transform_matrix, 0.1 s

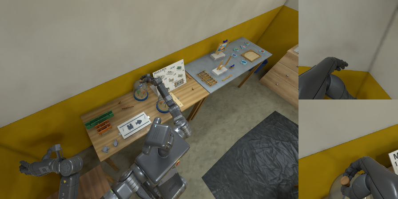R 662 -406 1039, 53 55 -65, 72 -69 0, 18, tips 15 25 124, 24 59 126, 7 56 127, -10 43 56, -22 42 51. L 387 491 1386, 86 11 -50, -3 -97 -25, 96, tips 15 12 123, 21 -106 124, 4 -106 125, -13 -107 122, -28 -104 102. Base. Camera -91 214 2139, 40 -40 -83, -68 -74 3
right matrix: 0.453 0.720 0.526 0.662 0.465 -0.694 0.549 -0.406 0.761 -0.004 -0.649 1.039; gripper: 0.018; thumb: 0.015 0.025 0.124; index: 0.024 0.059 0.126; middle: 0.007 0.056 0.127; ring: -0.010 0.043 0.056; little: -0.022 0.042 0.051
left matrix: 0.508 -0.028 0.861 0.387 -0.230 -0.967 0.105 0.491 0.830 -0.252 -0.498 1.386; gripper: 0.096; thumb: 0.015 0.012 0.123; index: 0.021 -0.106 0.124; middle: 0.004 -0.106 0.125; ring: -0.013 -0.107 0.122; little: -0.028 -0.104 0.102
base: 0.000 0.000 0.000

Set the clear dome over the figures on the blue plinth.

right matrix: 0.453 0.719 0.527 0.662 0.465 -0.695 0.548 -0.406 0.761 -0.004 -0.649 1.021; gripper: 0.003; thumb: 0.017 0.042 0.120; index: 0.023 0.051 0.123; middle: 0.006 0.050 0.124; ring: -0.011 0.043 0.056; little: -0.021 0.041 0.051
left matrix: 0.507 -0.027 0.861 0.387 -0.231 -0.967 0.106 0.492 0.830 -0.253 -0.497 1.386
